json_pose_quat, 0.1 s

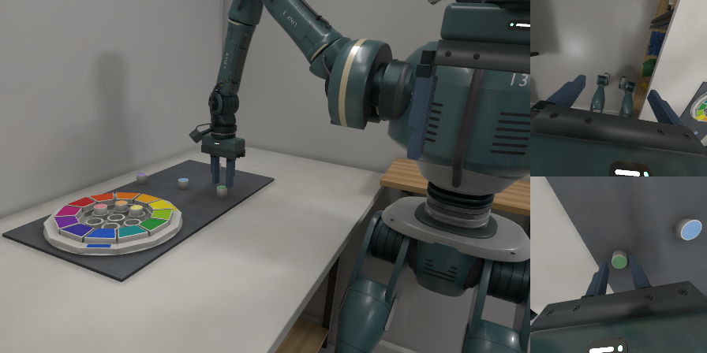R 25 -562 834, 0 3 -100, -4 -100 -3, 37. L 478 51 1126, 0 0 -100, 0 -100 0, 110. Base. Camera 874 62 1215, -82 -48 -32, -52 85 7
{"right": {"position": [0.025, -0.562, 0.834], "rotation": [0.014, -1.000, 0.021, -0.001], "gripper": 0.037}, "left": {"position": [0.478, 0.051, 1.126], "rotation": [0.000, 1.000, 0.000, 0.000], "gripper": 0.110}, "base": [0.000, 0.000, 0.000]}

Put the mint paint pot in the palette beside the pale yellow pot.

{"right": {"position": [0.025, -0.564, 0.823]}}
